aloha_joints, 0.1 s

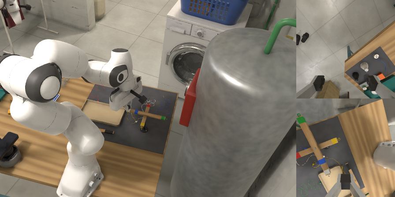R joints -29 -35 17 168 -7 54 -86, 327 -464 220, -19 -22 -96, -95 28 13, 0. L joints -64 67 85 96 -69 79 -188, 722 419 227, 6 -2 -100, -62 -79 -2, 80. Camera -525 -776 1218, 68 17 -72, 32 -95 7
[-1.124, 1.178, 1.479, 1.683, -1.196, 1.383, -3.289, 1.00, -0.504, -0.616, 0.298, 2.934, -0.116, 0.936, -1.494, 0.00]

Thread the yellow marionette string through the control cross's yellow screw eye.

[-1.125, 1.177, 1.479, 1.684, -1.197, 1.382, -3.289, 1.00, -0.391, -0.662, 0.330, 2.907, -0.047, 0.989, -1.542, 0.00]
